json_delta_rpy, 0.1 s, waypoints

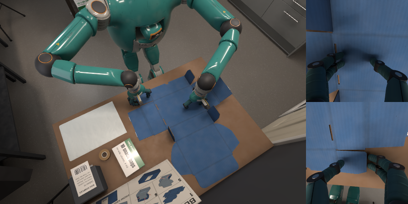R 435 -185 22, 2 17 -98, 1 -99 -17, 56, tips 0 -39 145, 12 34 146, -12 34 146. L 580 61 19, 1 1 -100, -1 -100 -1, 61, tips 0 40 145, 12 -39 147, -12 -38 147. Base. Camera 783 -288 808, -36 18 -92, 42 91 1

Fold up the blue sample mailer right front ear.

{"right": {"position": {"x": 2.0, "y": 1.4, "z": -2.5}, "rotation": {"roll": 0.4, "pitch": 0.0, "yaw": -0.4}, "grip": 0.47, "index": {"index_x": 0.0, "index_y": 3.2, "index_z": 0.4}, "middle": {"middle_x": 0.0, "middle_y": 5.5, "middle_z": 0.0}}, "left": {"position": {"x": -1.0, "y": 0.6, "z": -18.8}, "rotation": {"roll": -0.7, "pitch": 0.2, "yaw": 0.0}, "grip": 0.49, "thumb": {"thumb_x": 0.0, "thumb_y": 3.6, "thumb_z": 0.8}, "index": {"index_x": 0.0, "index_y": 0.0, "index_z": 0.7}, "middle": {"middle_x": 0.0, "middle_y": 2.2, "middle_z": 1.8}}, "base": {"forward": -0.2, "left": -0.5, "turn_left": 0.0}}
